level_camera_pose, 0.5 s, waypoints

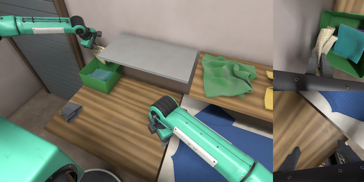R 86 609 277, 0 100 3, 44 3 -90, 89. L -262 525 839, 21 88 43, -35 48 -80, 9. Base. Camera 808, -1 75 66, 100 1 0
R522652319500600503544503410089 L434631460521588543465548420009 B500500500

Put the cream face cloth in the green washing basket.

R522652319500600502543502410089 L437639466522586545465550421005
